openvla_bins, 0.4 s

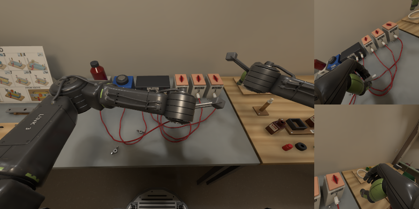R 364 -106 552, 9 22 97, 74 -66 8, 25, tips 15 27 125, 21 67 125, 4 66 125, -12 67 122, -28 69 109. L 83 57 513, 12 66 74, 9 74 -67, 9, tips 15 -37 124, 21 -61 126, 4 -61 125, -13 -55 122, -28 -55 109. Base. Head 0 50. Camera 575, 0 -64 -77

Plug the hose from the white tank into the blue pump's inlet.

128 128 128 128 128 128 65 128 128 128 128 128 128 128 128 128 128 128 128 128 128 128 87 71 133 121 114 102 0 128 128 128 128 128 128 128 128 128 128 128 128 128 128 128 128 128 128 128 128
